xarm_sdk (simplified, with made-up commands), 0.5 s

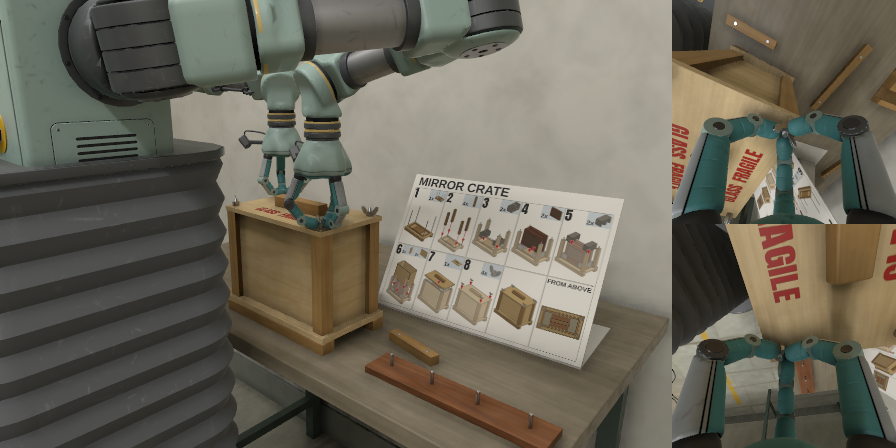R 364 -138 1027, 0 0 -100, 74 -67 0, 8, tips 0 -15 132, 9 5 132, -8 8 131. L 490 110 1026, 0 0 -100, 56 83 0, 9, tips 0 14 132, 9 -8 131, -11 -5 130. Base. Camera -227 -738 1261, 70 67 -26, 69 -72 -1
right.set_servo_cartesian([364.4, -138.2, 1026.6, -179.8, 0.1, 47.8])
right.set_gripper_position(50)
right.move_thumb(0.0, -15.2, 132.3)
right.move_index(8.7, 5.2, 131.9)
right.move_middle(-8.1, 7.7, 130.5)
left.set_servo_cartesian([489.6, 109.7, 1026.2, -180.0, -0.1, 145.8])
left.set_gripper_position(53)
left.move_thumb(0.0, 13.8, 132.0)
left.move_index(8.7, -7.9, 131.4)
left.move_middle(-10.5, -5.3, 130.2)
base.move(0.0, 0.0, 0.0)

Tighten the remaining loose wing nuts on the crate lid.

right.set_servo_cartesian([361.1, -139.0, 1026.6, -179.8, 0.2, -22.0])
right.set_gripper_position(0)
right.move_thumb(0.0, -7.0, 127.5)
right.move_index(-0.3, -0.8, 124.9)
right.move_middle(-4.1, 1.7, 127.5)
left.set_servo_cartesian([488.6, 111.3, 1027.5, -179.9, -0.1, 75.6])
left.set_gripper_position(0)
left.move_thumb(0.0, 6.0, 127.4)
left.move_index(1.9, 0.3, 126.2)
left.move_middle(-5.5, -2.7, 128.2)
